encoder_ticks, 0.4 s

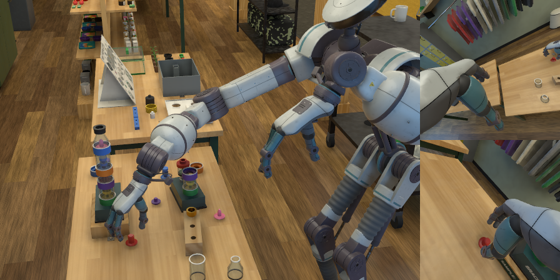R joints 90 21 -70 68 42 -59 38, 943 -29 70, 0 0 -100, 98 20 0, 67, tips 21 14 153, 34 102 155, 9 101 154. L joints 102 75 -44 110 77 -89 30, 662 458 503, 1 0 -100, -100 0 -1, 119, tips 22 14 152, 30 -130 154, 6 -130 154. Torso joints 449. Base. Camera 1311 1374 1123, -38 -81 -45, -90 43 -1
3076,2282,1251,2816,2530,1376,2475,67,21,14,153,34,102,155,9,101,154,3211,2902,1543,3297,2927,1031,2384,119,22,14,152,30,-130,154,6,-130,154,449,0,0,2048

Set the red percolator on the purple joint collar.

3073,2282,1250,2817,2525,1379,2478,67,21,14,153,34,102,155,9,102,154,3210,2902,1543,3297,2927,1031,2384,119,22,14,152,30,-130,154,6,-130,154,449,0,0,2048
